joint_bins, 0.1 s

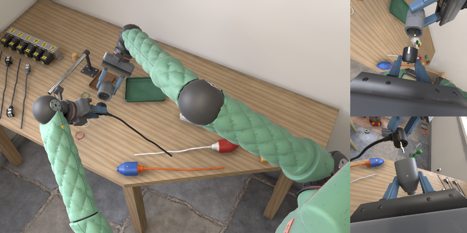R joints 133 -14 136 87 -95 -93 17, 890 -313 279, 24 70 -67, 87 15 47, 49. L joints 84 2 -49 60 -73 101 5, 859 -193 297, -41 -61 -68, -70 -26 66, 34. Torso joints 477. Camera 354 462 1382, 19 -54 -82, -94 -33 0

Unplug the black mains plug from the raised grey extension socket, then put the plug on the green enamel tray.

128 128 128 128 128 128 128 69 128 128 128 128 128 128 128 37 128
